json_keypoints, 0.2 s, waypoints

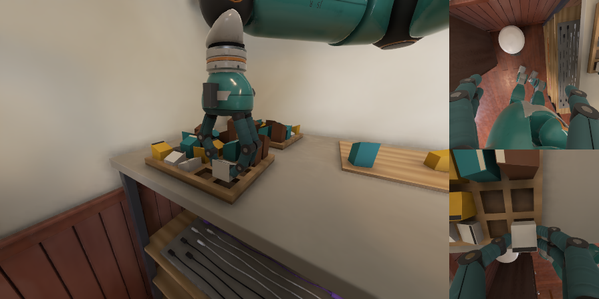R 408 -152 860, 0 0 -100, -88 -48 0, 33, tips 0 -25 145, 12 25 147, -12 25 147. L 299 165 1066, 1 0 -100, 32 -95 0, 126, tips 0 75 145, 12 -74 147, -12 -74 147. Base. Head -26 20. Camera 183 -41 977, 85 -41 -34, -44 -90 0
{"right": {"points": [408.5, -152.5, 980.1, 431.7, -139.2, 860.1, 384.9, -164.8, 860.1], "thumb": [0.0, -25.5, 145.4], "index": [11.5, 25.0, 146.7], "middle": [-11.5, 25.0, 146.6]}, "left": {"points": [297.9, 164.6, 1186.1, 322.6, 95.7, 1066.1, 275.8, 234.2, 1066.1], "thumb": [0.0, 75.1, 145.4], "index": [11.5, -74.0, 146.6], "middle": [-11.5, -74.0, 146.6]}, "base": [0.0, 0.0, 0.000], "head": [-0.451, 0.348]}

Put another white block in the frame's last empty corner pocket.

{"right": {"points": [408.4, -152.9, 978.7, 425.3, -143.0, 858.8, 391.3, -161.6, 858.7], "thumb": [0.0, -15.9, 142.8], "index": [11.5, 17.5, 144.7], "middle": [-11.5, 17.5, 144.6]}, "left": {"points": [297.6, 164.3, 1185.9, 322.3, 95.4, 1066.0, 275.5, 233.8, 1065.9]}, "base": [0.1, 0.0, 0.000]}
